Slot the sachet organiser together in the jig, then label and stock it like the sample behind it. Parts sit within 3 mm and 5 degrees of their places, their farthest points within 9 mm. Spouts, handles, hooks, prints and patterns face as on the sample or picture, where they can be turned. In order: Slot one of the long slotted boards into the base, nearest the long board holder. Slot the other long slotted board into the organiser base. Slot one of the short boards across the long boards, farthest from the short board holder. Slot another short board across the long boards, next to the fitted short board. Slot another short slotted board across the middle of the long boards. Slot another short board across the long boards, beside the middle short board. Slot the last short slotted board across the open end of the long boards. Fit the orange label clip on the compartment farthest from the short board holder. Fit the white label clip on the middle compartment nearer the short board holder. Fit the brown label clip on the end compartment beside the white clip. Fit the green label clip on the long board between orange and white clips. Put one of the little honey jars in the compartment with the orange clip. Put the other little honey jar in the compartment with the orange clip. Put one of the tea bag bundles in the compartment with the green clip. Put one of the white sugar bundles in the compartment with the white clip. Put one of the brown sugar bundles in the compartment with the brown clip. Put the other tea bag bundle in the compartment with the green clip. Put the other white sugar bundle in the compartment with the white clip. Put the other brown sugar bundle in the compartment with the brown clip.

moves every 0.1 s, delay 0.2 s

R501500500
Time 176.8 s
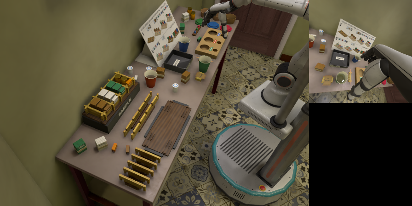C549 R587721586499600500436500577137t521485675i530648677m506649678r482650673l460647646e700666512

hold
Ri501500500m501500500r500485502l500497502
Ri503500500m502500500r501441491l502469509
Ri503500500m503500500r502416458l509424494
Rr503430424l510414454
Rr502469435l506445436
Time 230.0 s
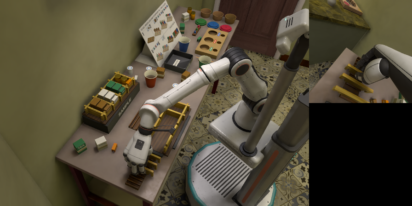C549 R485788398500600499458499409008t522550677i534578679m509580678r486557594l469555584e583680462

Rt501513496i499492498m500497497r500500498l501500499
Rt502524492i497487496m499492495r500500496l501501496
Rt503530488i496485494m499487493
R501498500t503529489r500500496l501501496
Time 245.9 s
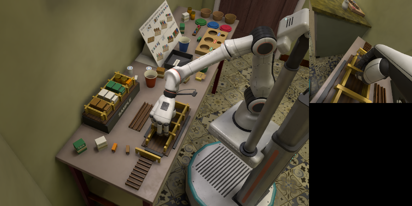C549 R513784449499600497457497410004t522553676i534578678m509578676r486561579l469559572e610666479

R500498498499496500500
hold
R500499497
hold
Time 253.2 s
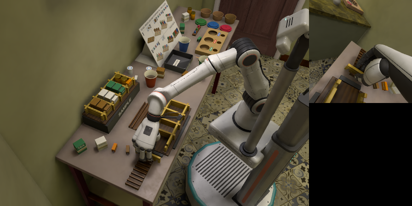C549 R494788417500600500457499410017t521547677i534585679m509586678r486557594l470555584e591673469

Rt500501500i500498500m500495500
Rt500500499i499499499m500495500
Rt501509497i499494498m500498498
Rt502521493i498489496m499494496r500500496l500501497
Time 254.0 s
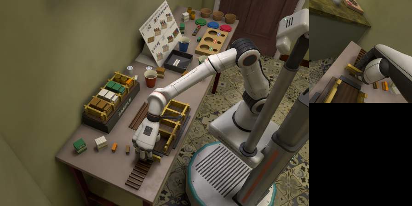C549 R494788417500600500457499410005t521553677i534578679m509579678r486557591l470556582e591673469

R503472505r499500496l500501497
R509463512r500501496l500501497
R516467522
R522481531t504529489r500501496l500501497
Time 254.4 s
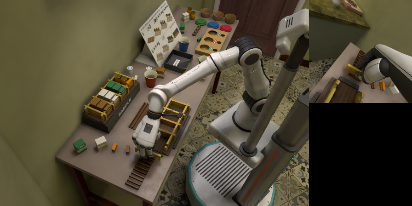C549 R494782417499600500457499410004t521553677i534577679m509579678r486557586l470557577e595672470

R523493531
R518498524r499501497l500501497
R511500515
R505500506r500502499
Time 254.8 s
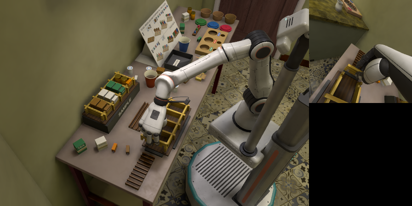C549 R502772429499600499457498410004t521553677i534577679m509579678r486558582l469559574e606667474

R502500502
Rr500502499
hold
hold
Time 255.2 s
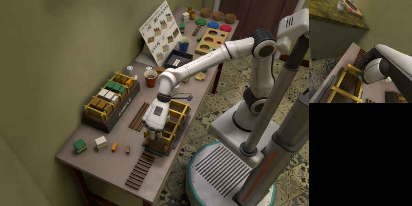C549 R505772432499600499457499410004t521553677i534577679m509579678r486560580l469559572e609667475

R503503501497502500500
R505506502495503500500
hold
R501500501499501500500
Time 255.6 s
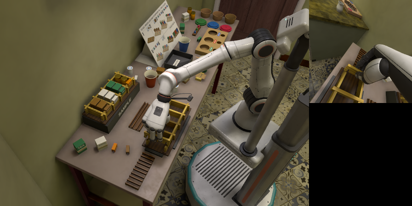C549 R505774432500600497455497411004t521553677i534577679m509579678r486561579l469559572e609667475

hold
hold
R501500501500501501500
R501502501500502501500
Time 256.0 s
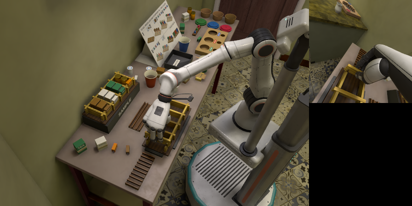C549 R506774433500600495454495411004t521553677i534577679m509579678r486561579l469559572e609667476

R501508501
R501514500
R500517500
R501519501
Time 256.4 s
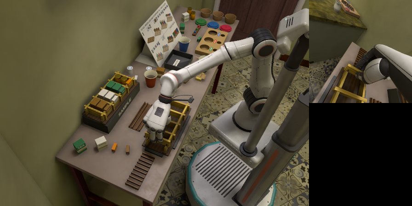C549 R506778433499600495453495412004t521553677i534577679m509579678r486561579l469559572e608667476

R501521501
R501521501
R502518501
R502514501
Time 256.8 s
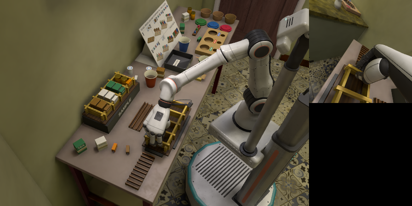C549 R505786433499600495453495412004t521553677i534577679m509579678r486561579l469559572e604668475

R502513501
hold
hold
R501506501
R501501501t503523492i497488495m499491495
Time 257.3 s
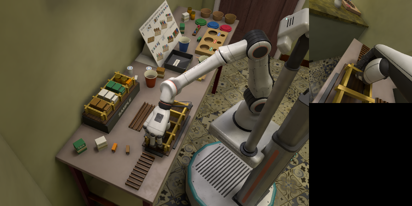C549 R505787433498600495452494412004t520553677i534577679m509579677r486561579l469559572e603668475

R501500501t501508498i499496499m500497499
Rt500499500i500501500m500501500
Rt500499500i500501500
Rt500498500i500501500m500501500
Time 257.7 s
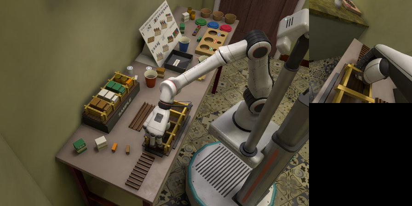C549 R505787433499600495453495412006t521552677i534578679m509580678r486561579l469559572e603668475

Rt500498500i500502500m500502500
R501500500t500496500i500507500m500505500r500499502l500499502
Rt501497500i499507499m500505500r500496504
Rt501499500i499504499m500502500r500498508l500499506
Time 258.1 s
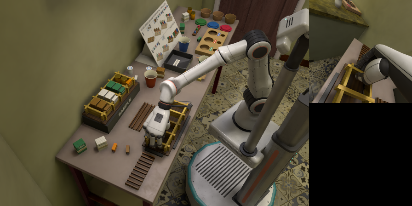C549 R505787433499600495453495412010t520550677i534580679m509582678r486561579l469559572e603668475

Rr500499506l502496506
Ri500499500r500500504l501498508
Rr500500503
R501498501r500500503l500501504
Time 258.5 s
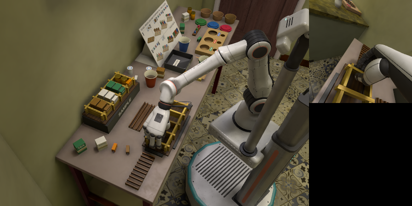C549 R505787433499600495453495412017t521548677i534586678m509585678r486558587l470556579e603668475

R500489501r500500503l501500503
R497479500r500500503
R484474497501497500500r500500503
R469475495501495500500t500498500i500502500m500502500
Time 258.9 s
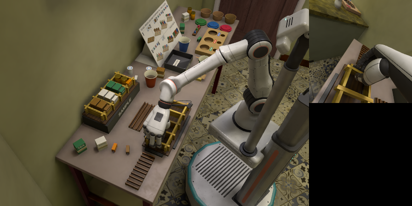C549 R505784433499600495452495412016t521548677i534585678m509585678r486558591l470556584e604668475

R456486493501493499500t500492500i500508500m500508500
R449496492502492499500t500487500i500513500m500513500
R445503493502492500500t500486500i500514500m500514500
R445505495501493501500
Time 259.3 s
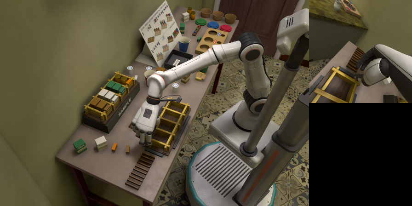C549 R490776430500600497460497408026t521543677i534590678m509590678r486558593l470556585e596671475

R447509499500494501500
R448513502500495501500
R451515505500496502500
R456516506500496502500
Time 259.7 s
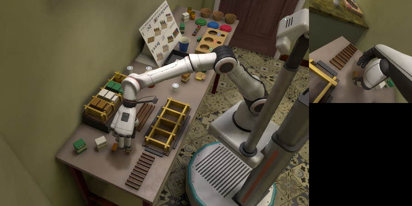C549 R464780429502600500471500404049t521532677i534601678m509601678r486558593l470556585e567691472

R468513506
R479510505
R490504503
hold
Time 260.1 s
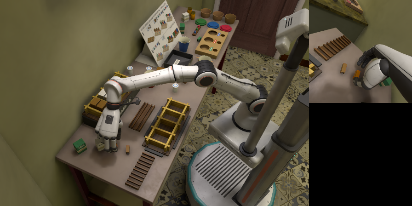C549 R450785431501600500475500403049t521532677i534601678m509601678r486558593l470556585e556706472

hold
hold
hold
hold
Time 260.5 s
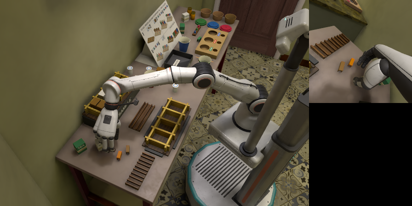C549 R448786432500600500474500403049t521532677i534601678m509601678r486558593l470556585e554709473

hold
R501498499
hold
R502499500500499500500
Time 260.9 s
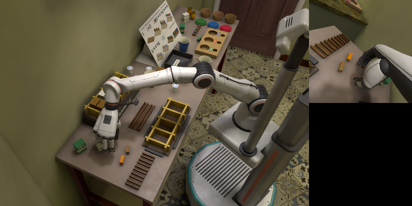C549 R448786432500600500474500403049t521532677i534601678m509601678r486558593l470556585e554709473

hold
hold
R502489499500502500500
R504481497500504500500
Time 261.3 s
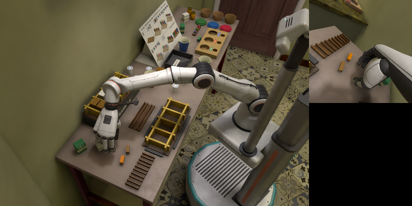C549 R448786432500600500475500403049t521532677i534601678m509601678r486558593l470556585e554709473

R508482494500509501500
R511491491500514500500t500505500i500497500m500497500
R514495489500517500500t500507500i500492500m500492500
R514497489500518501500t500507500i500490500m500490500
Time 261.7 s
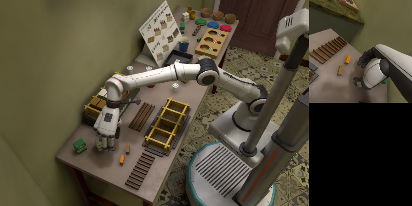C549 R450781430500600499465500406049t521532677i534601678m509601678r486558593l470556585e557703472

R515498488500519501500t500506500i500495500m500495500
R514498488501519500500t500501500m501500500
R514499488501518500500t501506498i500497499m500498499r500500499l500500499
R514499488500518501500t500502500i500498500m500498500r500500501l500499500
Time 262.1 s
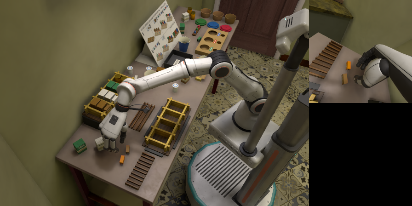C549 R455780425500600499441499419031t521540677i534592678m509593678r486558593l470556585e568690470

R513499488500518501500t500505499m500498499r499500500l500500499
R511499489501518501500t500508498i499497499m500497499r499500496l500501497
R509500490501518500500t500499500i500500501m500500501r500499500l500501500
R507501492501518500500i500501500m500500501r500500502
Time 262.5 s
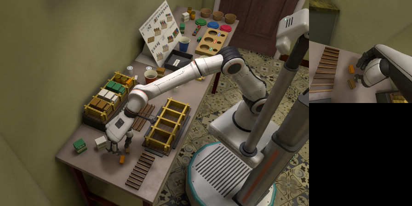C549 R460780420500600499421499439026t521544676i534591678m509591677r486557593l470555584e578682467

R505502493501518500500r500500503
R503503493500518501500l501499501
R501504494500518501500
R499505495501518500500
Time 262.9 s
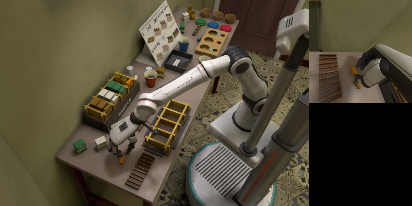C549 R463781416500600499407500463027t521543676i533591678m509591678r486557594l469556585e583679463

R497505496501519500500
R495506497501519500500
R495506499501517500500
R494505499501515500500
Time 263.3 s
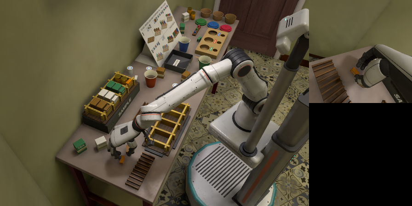C549 R462784414500600499400500491027t521542676i533591678m509591678r486557594l470555585e584680459

R495504500501512500500
R496502500501508501500
R499501501501504501500
hold
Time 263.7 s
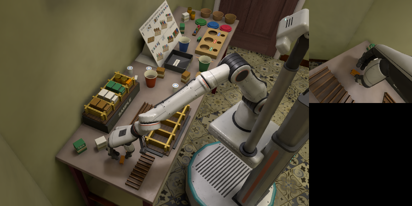C549 R459786413500600499401500512027t521542676i533591678m509591678r486557594l470555585e580683455

hold
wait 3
R501500501
hold
hold
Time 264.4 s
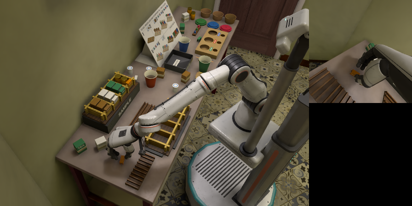C549 R459786413499600500401499513027t521542676i533591678m509591678r486557594l470555585e580683455

hold
R501505501500501499500
R501510501
R500514501500501500500
R501514501
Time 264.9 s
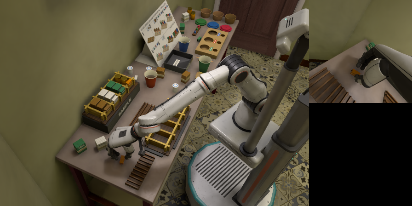C549 R459788414500600500401500514027t521542676i533591678m509591678r486557594l470555585e580684454

R501512500
R501507500
hold
hold
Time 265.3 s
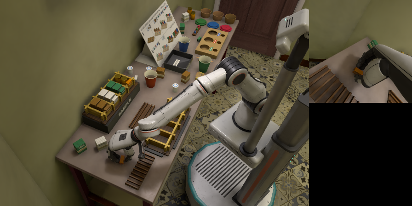C549 R459794413500600500401500515027t521542676i533591678m509591678r486557594l470555585e578685454

hold
Rt500505500i500495500m500494500
Rt500510500i500490500m500490500
Rt500502500i500499500m500499500r500500499l500500499
Rt500506498i500498499m500497498r500500497l500501497
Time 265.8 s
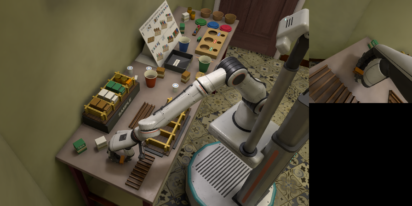C549 R459794414500600500401500515018t521547676i534586678m509585678r486557594l470555585e578686453

Rt501510497i499497499m499496498r500500496l501500496
Rt501512497i499494499m499493498r500500496l501501496
Rr500500496l501501496
Rm500495498r500500496l501501496
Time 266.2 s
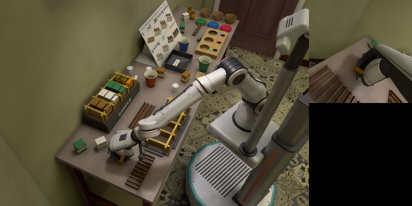C549 R459794414500600500401500515013t522550676i533585678m509584677r486557590l470556581e578686453

R501494500i499495498r500501496l501501497
R501484500r500501496l500501497
R500471501r500501496l500501497
R500461501
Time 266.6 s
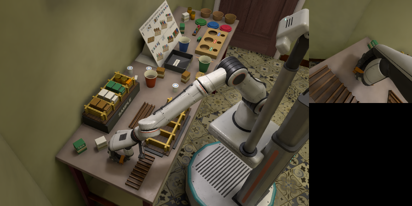C549 R459793413500600500401500514013t522550676i533585678m509584677r486557586l470557577e578685453

R501461501r500501497l500501497
R501470500
R501483500r499502498
R500492500
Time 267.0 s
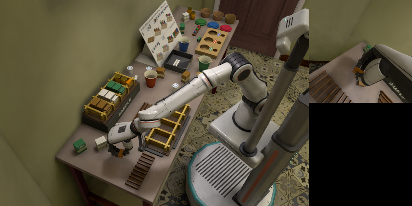C549 R459778414499600500401499515013t522550676i533585677m509584677r486558582l469558574e582682455

hold
Rt500510497r500502499l500501499
R501499501
B500496500
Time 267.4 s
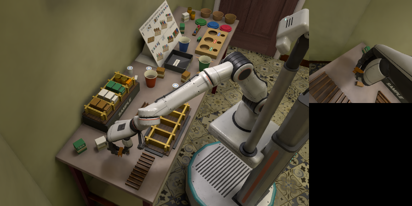C549 R459775414500600500401500515013t521550676i533585677m509584677r486560580l469559573e583681456

B500484500
B500467500
R503497502 B500454500
B501450500
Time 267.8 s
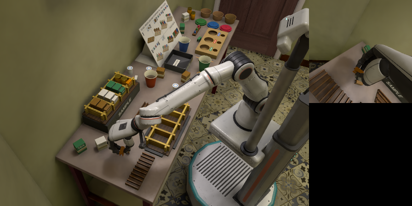C549 R464775418500600500401500514013t521550676i533585677m509584677r486561580l469560572e588681460

B501454500
B500464500
B500479500
hold
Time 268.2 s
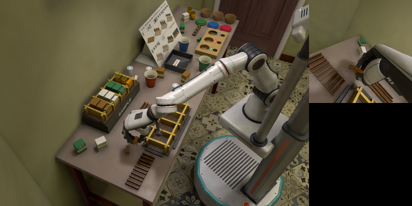C549 R478775430500600500401500515013t521550676i533585677m509584677r486561580l469560572e600681471

hold
hold
hold
hold
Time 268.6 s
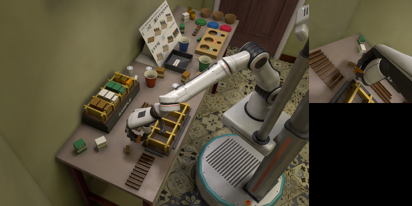C549 R480775431500600500401500514013t521550676i533585677m509584677r486561580l469560572e604681474

hold
hold
hold
R508499507500501500500
R516499515500502500500
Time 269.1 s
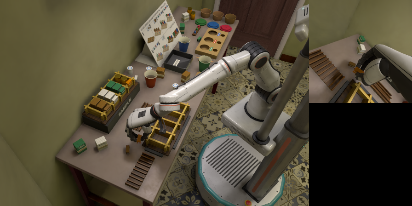C549 R480775432500600500401500514013t521550676i533585677m509584677r486561580l469560572e604681474

R525498523500503500500
R532498529500504500500
R537499533500505500500
R540499535500506499500
